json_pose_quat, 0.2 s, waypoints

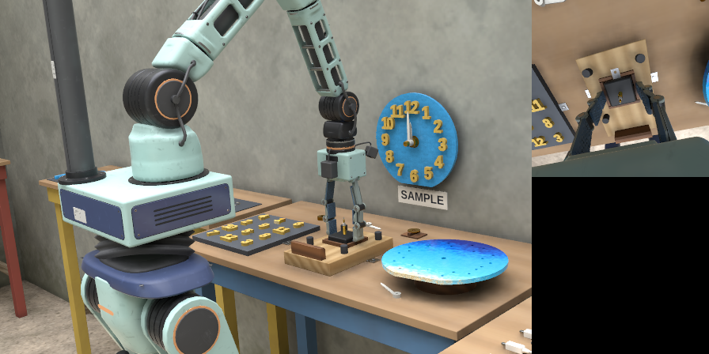R 460 -12 61, 0 1 -100, 5 -100 -2, 68. Base. Camera -623 -1126 535, 60 77 -21, 77 -63 -8
{"arm": {"position": [0.460, -0.012, 0.061], "rotation": [0.008, -1.000, -0.025, 0.002], "gripper": 0.068}, "base": [0.000, 0.000, 0.000]}

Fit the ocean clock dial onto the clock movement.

{"arm": {"position": [0.460, -0.012, 0.066]}}
